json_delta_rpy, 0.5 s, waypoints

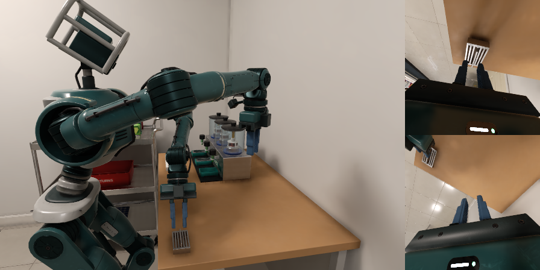R 538 -206 284, 0 0 -100, 69 72 0, 22. L 310 -222 61, -2 -48 -88, 100 -1 -1, 22. Base. Camera 284 -850 504, 15 96 -25, 99 -15 0

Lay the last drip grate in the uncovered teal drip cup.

{"right": {"position": {"x": 0.0, "y": -0.1, "z": 0.0}}, "left": {"position": {"x": 3.9, "y": -1.8, "z": -24.1}, "rotation": {"roll": 0.0, "pitch": 0.0, "yaw": 1.1}}, "base": {"forward": 0.0, "left": -0.1, "turn_left": 0.0}}
